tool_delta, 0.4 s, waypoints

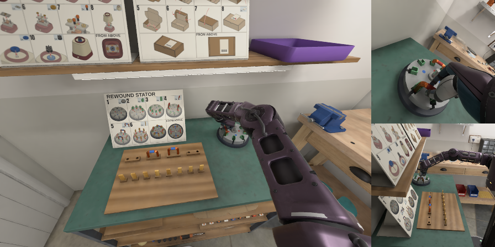R 235 482 542, 4 99 17, 99 -5 9, 2, tips 13 28 105, 13 49 105, 6 38 53, -9 34 48, -18 34 43. Base. Head -7 39. Camera 1418, 0 63 77, 100 0 0

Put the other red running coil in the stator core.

R500500500500500500513t500491500i499509500m500499504r500499502l500499502 B500500500 E501501
